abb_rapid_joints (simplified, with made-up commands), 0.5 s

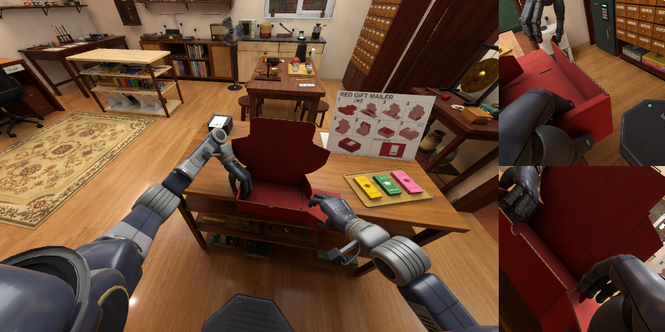R joints 102 48 -113 132 34 -45 13, 409 -168 894, 35 16 -92, 84 38 39, 50, tips 15 14 125, 21 79 125, 4 79 125, -12 80 122, -27 82 109. L joints 17 61 -49 43 87 -111 -72, 476 110 848, -44 2 -90, 23 97 -9, 2, tips 21 -50 122, 21 -68 125, 4 -66 123, -12 -63 121, -28 -66 109. Torso joints 530. Base. Camera 110 11 1393, 70 10 -71, 14 -99 0
T_ROB_R: MoveAbsJ [102.0,47.8,-112.9,132.4,33.6,-44.8,12.7], v10, fine, tool0;
T_ROB_R: g_MoveTo 49.9;
T_ROB_R: Set_thumb [15.1,14.4,124.8];
T_ROB_R: Set_index [20.8,79.3,125.3];
T_ROB_R: Set_middle [4.2,79.3,125.1];
T_ROB_R: Set_ring [-12.2,79.8,121.6];
T_ROB_R: Set_little [-27.2,81.6,109.1];
T_ROB_L: MoveAbsJ [16.9,60.8,-49.4,42.9,87.5,-111.1,-71.9], v10, fine, tool0;
T_ROB_L: g_MoveTo 1.9;
T_ROB_L: Set_thumb [20.7,-50.2,122.2];
T_ROB_L: Set_index [21.3,-68.5,125.1];
T_ROB_L: Set_middle [4.2,-65.7,122.9];
T_ROB_L: Set_ring [-12.0,-62.8,120.8];
T_ROB_L: Set_little [-28.1,-66.0,109.0];
Set_torso [529.9];
Set_base [0.0,0.0,0.0];

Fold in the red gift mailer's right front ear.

T_ROB_R: MoveAbsJ [80.6,43.4,-95.5,122.1,30.8,-51.9,17.2], v200, fine, tool0;
T_ROB_R: g_MoveTo 50.1;
T_ROB_R: Set_thumb [15.1,14.4,123.9];
T_ROB_R: Set_index [20.5,79.5,125.2];
T_ROB_R: Set_middle [4.2,79.6,125.1];
T_ROB_R: Set_ring [-12.6,79.9,121.7];
T_ROB_R: Set_little [-27.4,81.3,109.0];
T_ROB_L: MoveAbsJ [15.9,60.8,-49.8,39.8,87.4,-111.5,-71.9], v30, fine, tool0;
T_ROB_L: g_MoveTo 0.0;
T_ROB_L: Set_thumb [21.2,-84.2,98.6];
T_ROB_L: Set_index [20.4,-45.6,116.9];
T_ROB_L: Set_middle [4.4,-58.9,120.8];
T_ROB_L: Set_ring [-11.7,-60.4,120.1];
T_ROB_L: Set_little [-27.7,-66.2,109.0];
Set_torso [528.7];
Set_base [0.1,0.1,0.0];
